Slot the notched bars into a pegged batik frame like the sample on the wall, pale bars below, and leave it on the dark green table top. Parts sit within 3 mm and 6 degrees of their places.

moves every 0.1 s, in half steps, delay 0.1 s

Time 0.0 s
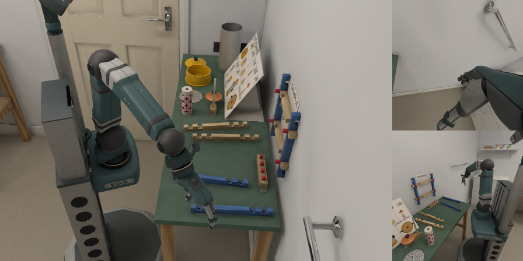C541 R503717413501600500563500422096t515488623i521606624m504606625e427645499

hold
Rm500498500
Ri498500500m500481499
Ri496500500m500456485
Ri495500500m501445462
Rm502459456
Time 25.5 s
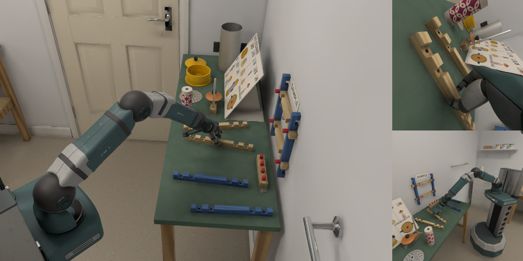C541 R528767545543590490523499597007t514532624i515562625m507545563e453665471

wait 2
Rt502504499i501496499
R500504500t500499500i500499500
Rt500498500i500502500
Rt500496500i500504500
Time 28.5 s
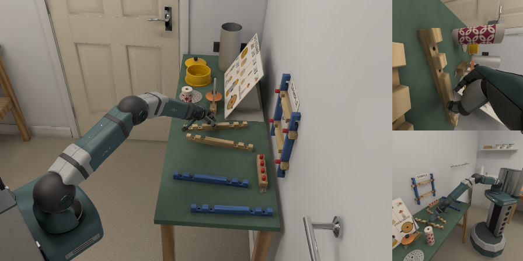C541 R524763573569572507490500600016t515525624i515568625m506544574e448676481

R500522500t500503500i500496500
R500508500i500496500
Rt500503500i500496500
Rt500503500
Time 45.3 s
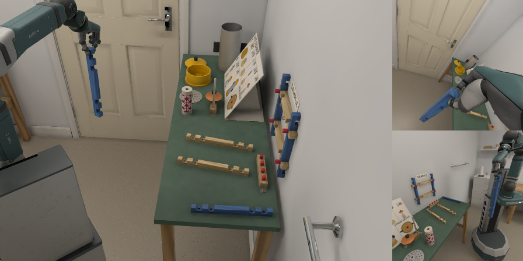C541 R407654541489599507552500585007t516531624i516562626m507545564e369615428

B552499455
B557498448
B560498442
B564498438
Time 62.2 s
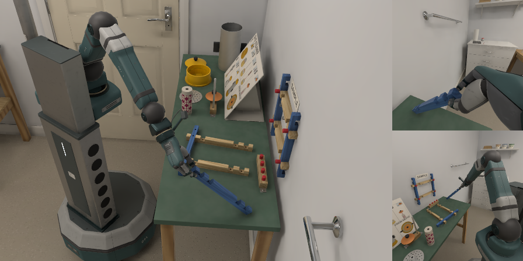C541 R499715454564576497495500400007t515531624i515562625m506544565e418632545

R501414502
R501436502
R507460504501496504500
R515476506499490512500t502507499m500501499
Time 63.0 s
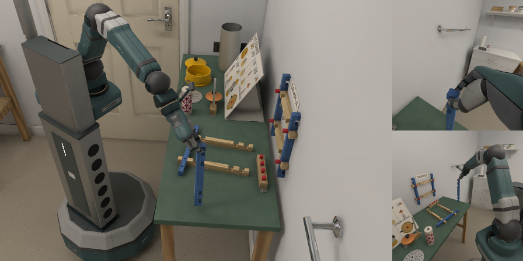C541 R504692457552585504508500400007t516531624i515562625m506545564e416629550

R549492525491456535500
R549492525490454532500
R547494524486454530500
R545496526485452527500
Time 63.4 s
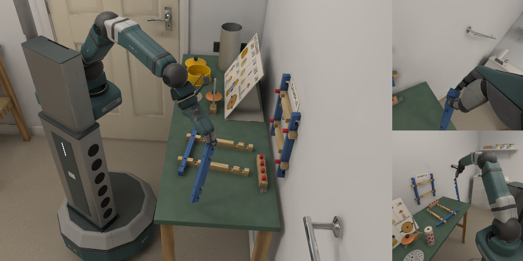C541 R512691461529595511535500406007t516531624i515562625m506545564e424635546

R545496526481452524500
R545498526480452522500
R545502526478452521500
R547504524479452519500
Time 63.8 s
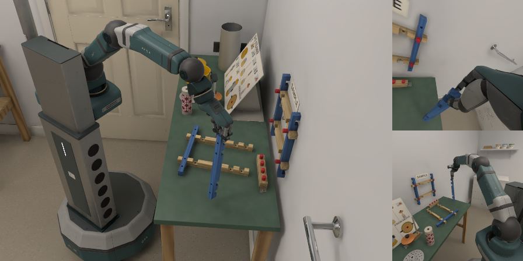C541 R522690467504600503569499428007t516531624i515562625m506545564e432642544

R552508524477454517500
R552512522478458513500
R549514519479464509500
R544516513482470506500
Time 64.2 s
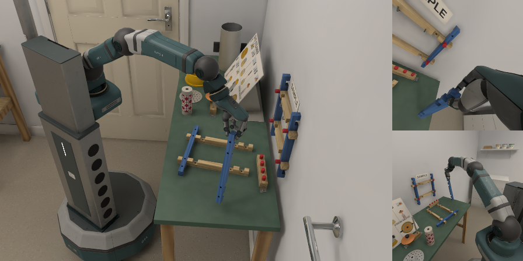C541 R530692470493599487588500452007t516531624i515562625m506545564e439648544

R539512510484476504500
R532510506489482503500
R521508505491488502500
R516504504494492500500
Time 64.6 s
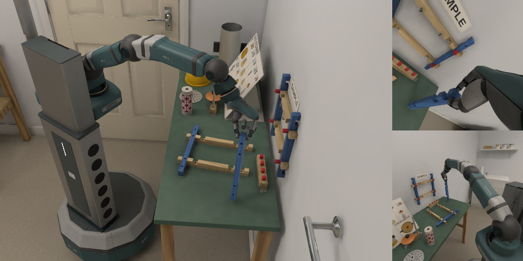C541 R540695472492596472596500473007t516531624i515562625m506545564e444654543

R508502502
Rt499506498
R500498500500500500500
hold
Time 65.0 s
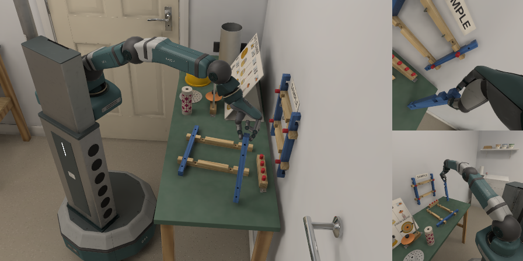C541 R542696473493595470597500477007t516531624i515562625m506545564e445656543

hold
hold
R499504504
R502506509
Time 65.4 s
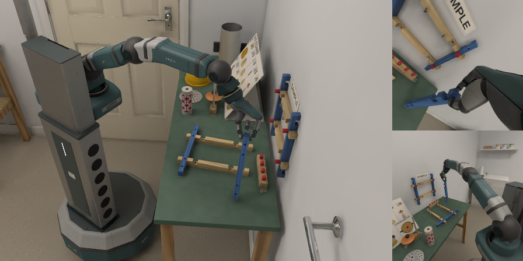C541 R542696473493595470597500477007t515531624i515562625m506545564e445656543

R503508511502500500500
R505508512
R503510511
R502508509
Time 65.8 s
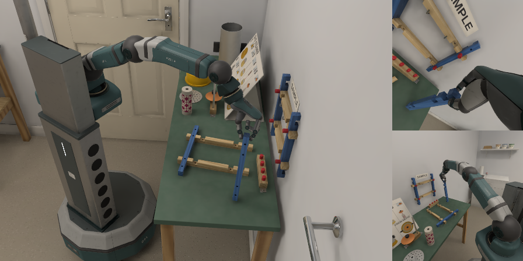C541 R543697475493595471597500477007t515531624i515562625m506545564e445655544

R501510504500500500500
R501510502
hold
R500504500
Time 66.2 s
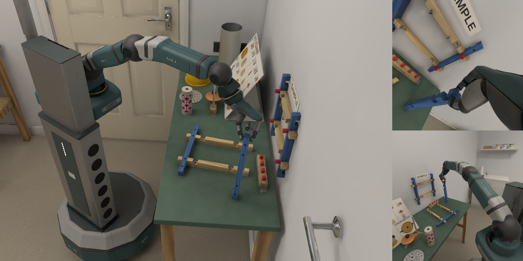C541 R543699476493595471597500477007t515531624i515562625m506545564e445654545

hold
R500504500
hold
hold
R500494500t502506499
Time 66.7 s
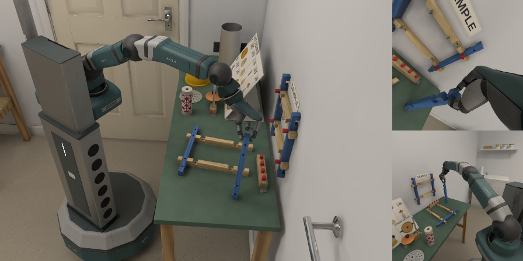C541 R543699476493595471597500477007t514531624i515562625m506545564e445654545

R500486500
R500486500
hold
hold
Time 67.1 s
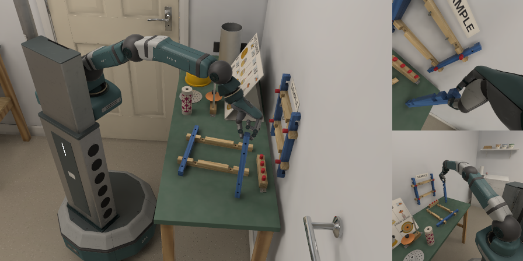C541 R543697476493595471597500477008t516531624i515562625m506545564e445654545

hold
hold
R496504501
R494508500
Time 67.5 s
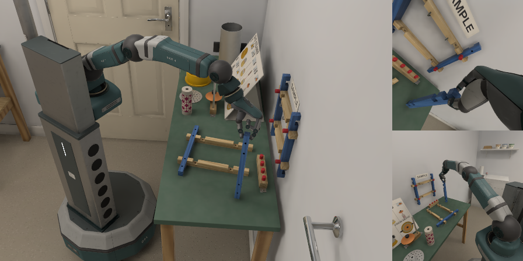C541 R543697476493595471597500477007t516531624i515562625m506545564e445654545

R496508501
R498508500
R500506500
hold
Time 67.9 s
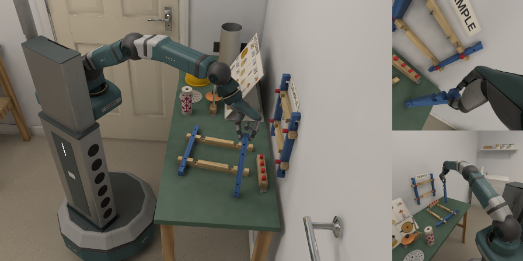C541 R542699476493595471597500477007t516531624i515562625m506545564e445653545

hold
R500494500
R500486500
R500486500
hold
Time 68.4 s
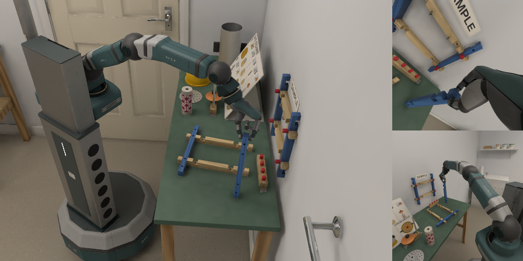C541 R542698476493595471597500477007t516531624i515562625m506545564e445653545

hold
hold
hold
R502502500t499506498
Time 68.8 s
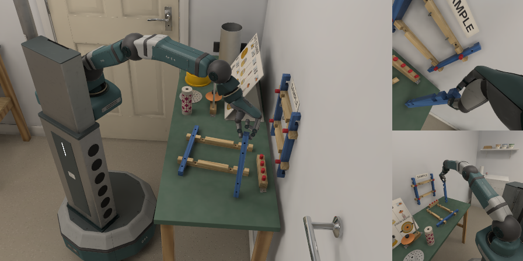C541 R543697476493595471597500477007t516531624i515562625m506545564e445653545

R506508500
R504512499
R502512499
hold
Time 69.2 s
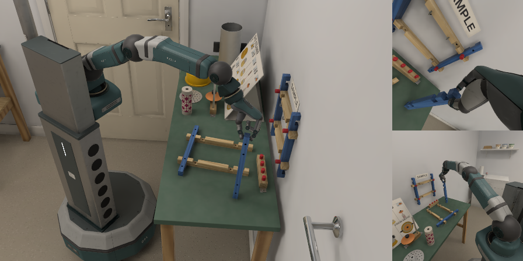C541 R543699476493595471597500477007t515531624i515562625m506545564e445654545

hold
hold
R500492500
R500484502
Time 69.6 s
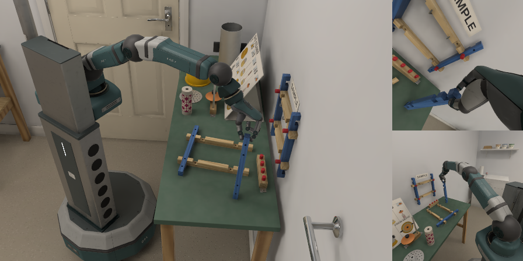C541 R543699476493595471597500477007t515531624i515562625m506545564e445654545

R500486500
hold
hold
hold
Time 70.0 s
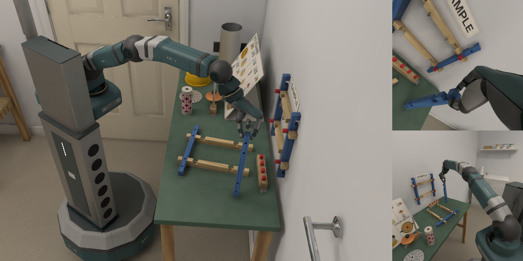C541 R543697476493595471597500477007t515531624i515562625m506545564e446655545

Rt502506499
hold
hold
R504502499
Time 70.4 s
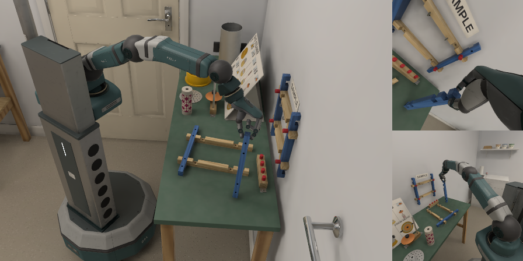C541 R543697476493595471597500477008t516531624i515562625m506545564e446655545

R511504499
R513506499
R509508498500500500500
R504510499
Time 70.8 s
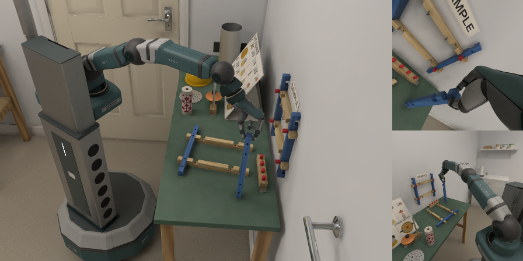C541 R545698475493595471597500477007t516531624i515562625m506545564e447658544

R502508499
R500506500
hold
hold
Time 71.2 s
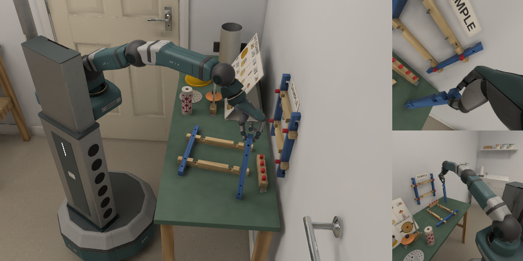C541 R546699475493595471597500477007t516531624i515562625m506545564e448659544

hold
R503506519504500499500
R508506541
R512506559506500500500t500506498
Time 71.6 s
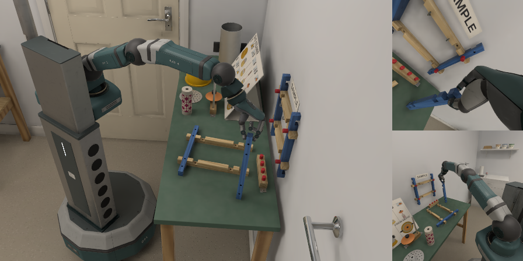C541 R546700478494596472597500477007t516531624i515562625m506545564e448658544

R511510569509500498500
R515516580509500498500
R514520590511500499500
R516528599513500499500
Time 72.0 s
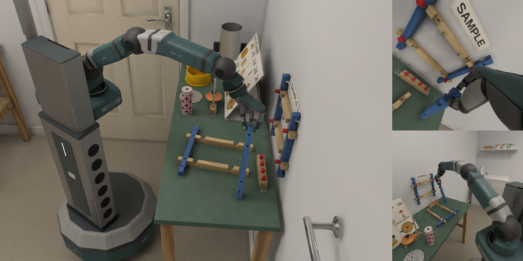C541 R549702491495597477597500477007t516531624i515562625m506545564e446650551

R519536604513500497500
R519546602511500497500
R520556598511500497500
R520564592511500497500
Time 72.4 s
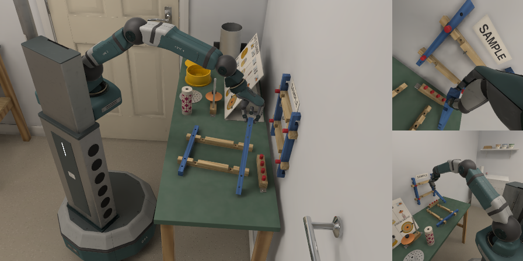C541 R553711515497599486597500477007t516531624i515562625m506545564e445645559

R519572587511500499500
R517576581511500499500
R515578572509500498500
R512572559507500498500
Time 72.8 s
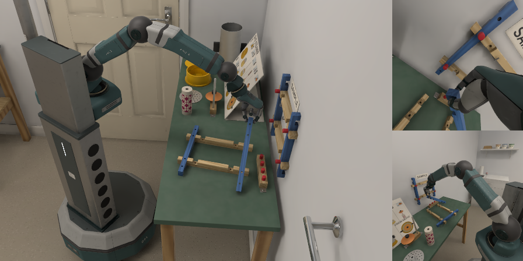C541 R557727533498600494597500477007t516531624i515562625m506545564e449646565

R509564546504500499500
R508552535504500499500
R507544529
R506536526502500499500
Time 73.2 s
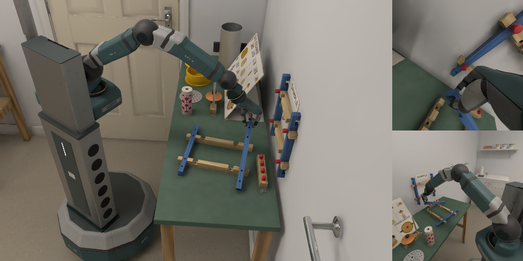C541 R559740542499600497597500477007t516531624i515562625m506545564e453650567

R504534526502500499500
R504532524502500499500
R505534522
R504534517502500499500
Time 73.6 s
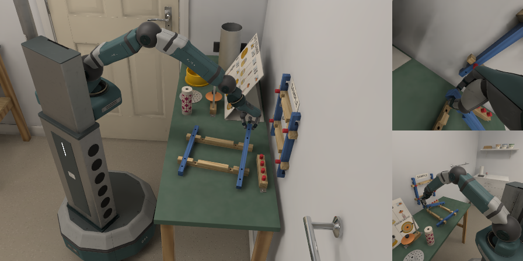C541 R560748547500600499597500477007t516531624i515562625m506545564e455653569

R502530515
R501518511502500500500
hold
hold
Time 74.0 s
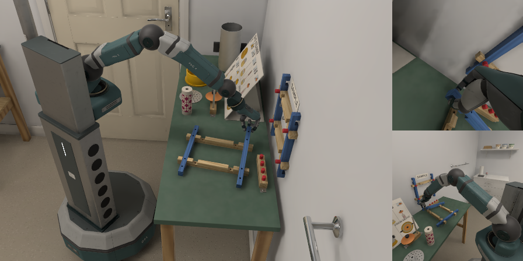C541 R560753550500600500597500477007t516531624i515562625m506545564e457656570

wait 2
R501498504
R502500507
R502502509
R500506506
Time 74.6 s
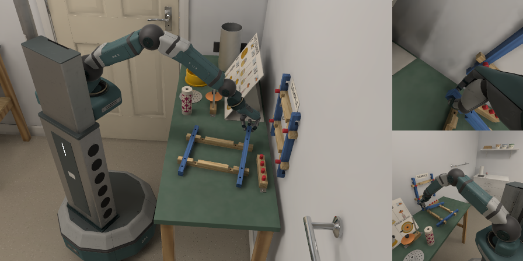C541 R561753550500600501597500477007t516531624i515562625m506545564e457656570

R500512506
R501516504
R501518504502502499500
R501520504
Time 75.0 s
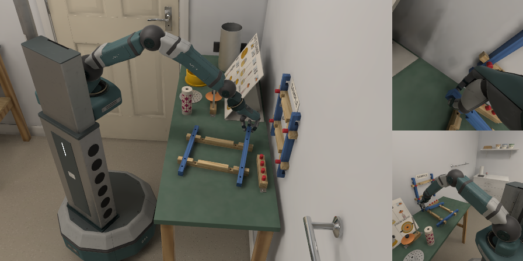C541 R561755552500600501597500477007t516531624i515562625m506545564e458657570

R501524504500500500500
R501526502
R500528502
R499530504
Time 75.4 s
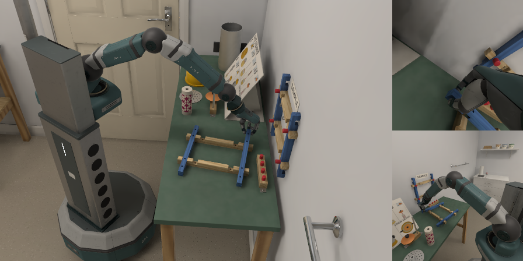C541 R561760552500600501597500477007t516531624i515562625m506545564e460660570

R499530504
R501526502
R500516500
R500504500
